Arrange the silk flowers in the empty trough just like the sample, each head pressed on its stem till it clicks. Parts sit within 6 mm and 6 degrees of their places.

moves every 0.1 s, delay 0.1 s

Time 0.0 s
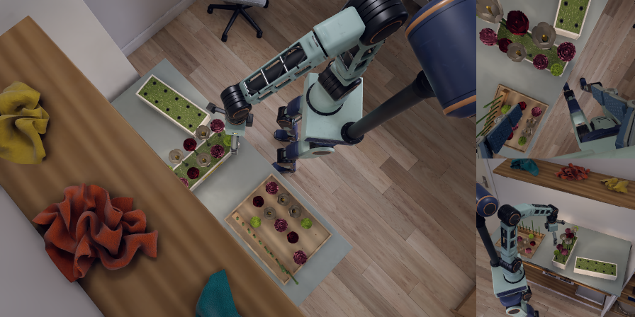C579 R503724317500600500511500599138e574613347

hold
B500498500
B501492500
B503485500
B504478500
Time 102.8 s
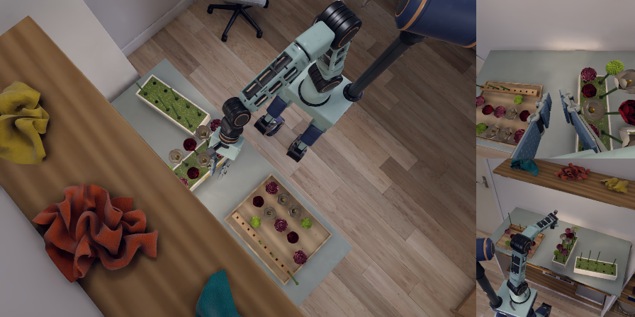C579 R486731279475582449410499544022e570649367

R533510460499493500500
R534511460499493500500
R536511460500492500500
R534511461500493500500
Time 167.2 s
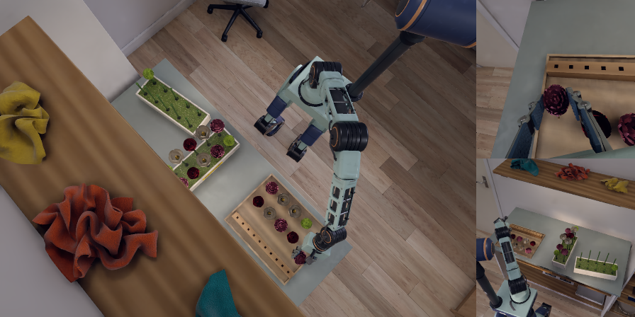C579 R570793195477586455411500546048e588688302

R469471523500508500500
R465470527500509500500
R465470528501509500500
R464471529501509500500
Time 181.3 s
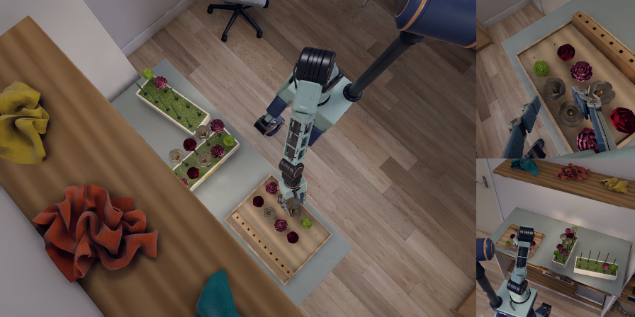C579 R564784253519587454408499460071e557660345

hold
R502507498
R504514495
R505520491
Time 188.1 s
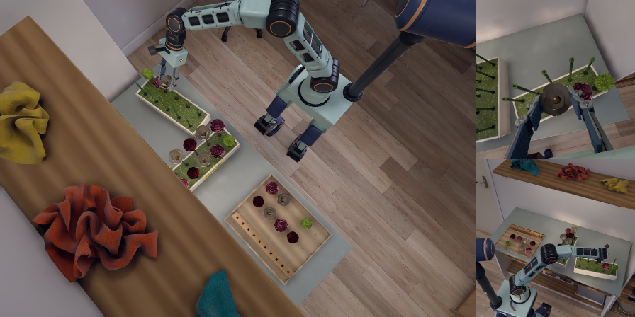C579 R429750381464587466431500572053e537665389

R501509500
R500508500
R500508500
R500509500
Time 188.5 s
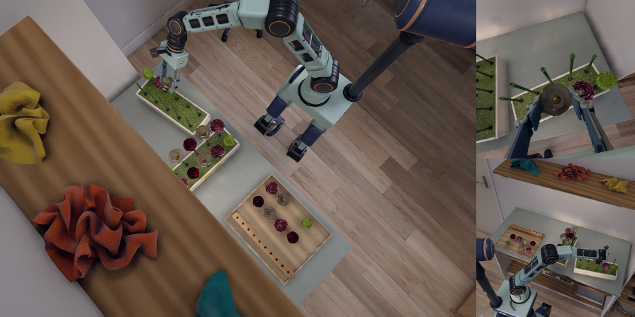C579 R429754381464587466431500572054e536665389

hold
R501506501
hold
hold
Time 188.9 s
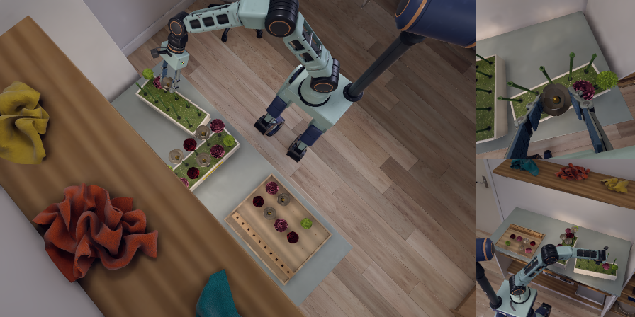C579 R429755381463586466431499573054e536665389

hold
R500502499
R500499499
R499494500
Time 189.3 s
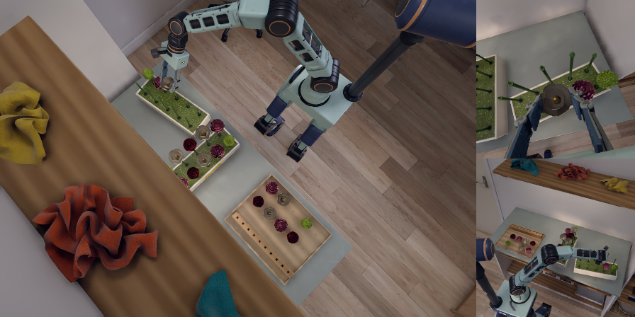C579 R430755381464587466431500573054e536665389

R500490500
R501492500
R500497500
hold
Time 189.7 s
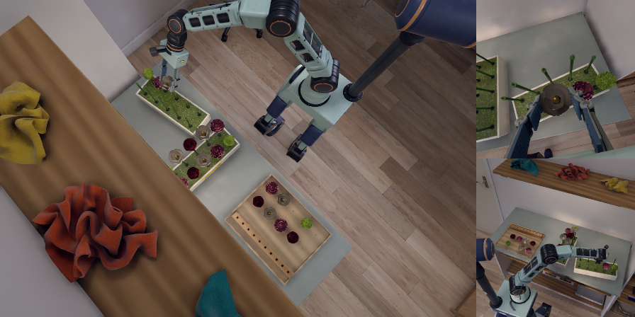C579 R430752381464587466431500572054e537665389

hold
R500504500
R499508500
R499510500
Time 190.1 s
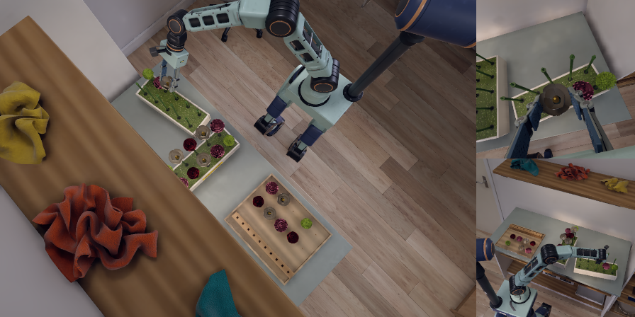C579 R429753381464587466431500572054e537665389

R500510501
hold
R500502500
hold
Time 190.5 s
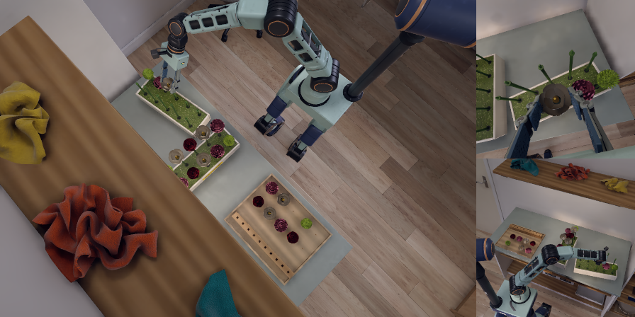C579 R429756382464587466431500573054e535666389

hold
R500505500
R500509500
R500509500
R500511500
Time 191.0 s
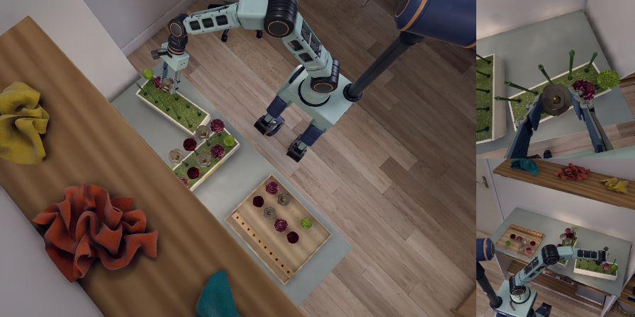C579 R429757381463587466431499572054e535666389

R500510500
hold
R500505500
R500501500
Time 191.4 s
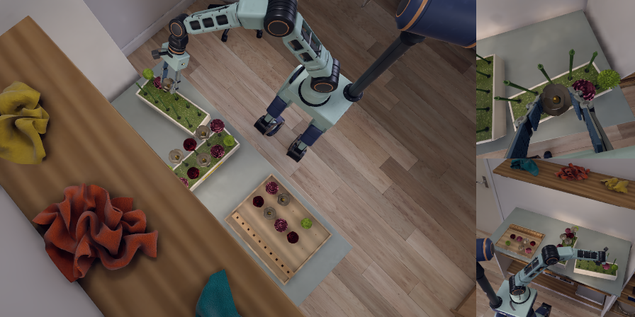C579 R429757381463586465431500573054e535666390

R500495499
R500490499
hold
R500497500
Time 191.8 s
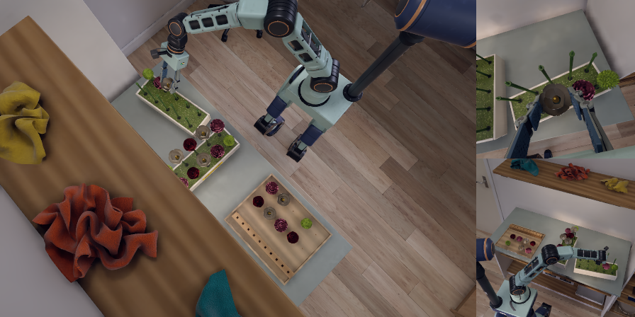C579 R429755381464587466431500573054e536665389

hold
hold
R500505500
R500510500499500500516
